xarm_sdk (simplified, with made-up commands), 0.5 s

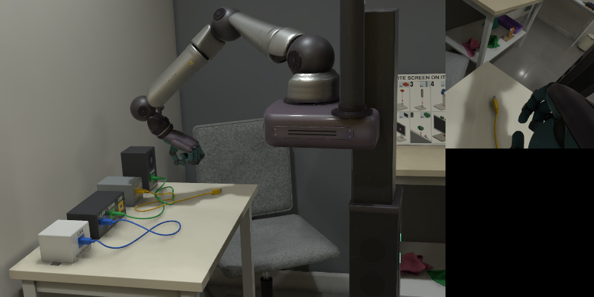R 487 -175 110, 5 -20 -98, -97 -25 0, 4, tips 17 33 106, 18 60 108, 6 43 74, -10 40 66, -21 39 59. Base. Camera -227 1430 615, 34 -91 -25, -94 -33 -5
arm.set_servo_cartesian([486.9, -175.1, 109.6, -180.0, -12.2, -75.6])
arm.set_gripper_position(37)
arm.move_thumb(17.5, 32.7, 106.4)
arm.move_index(18.3, 60.4, 107.8)
arm.move_middle(6.2, 43.4, 74.1)
arm.move_ring(-9.9, 40.2, 66.0)
arm.move_little(-21.3, 39.3, 59.5)
base.move(0.0, 0.0, 0.0)

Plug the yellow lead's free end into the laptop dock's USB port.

arm.set_servo_cartesian([461.4, -200.7, 74.9, -179.9, -15.5, -115.1])
arm.set_gripper_position(46)
arm.move_thumb(17.5, 32.1, 106.8)
arm.move_index(18.3, 61.1, 108.2)
arm.move_middle(6.2, 43.5, 74.5)
arm.move_ring(-9.9, 40.3, 66.3)
arm.move_little(-20.6, 39.5, 59.0)
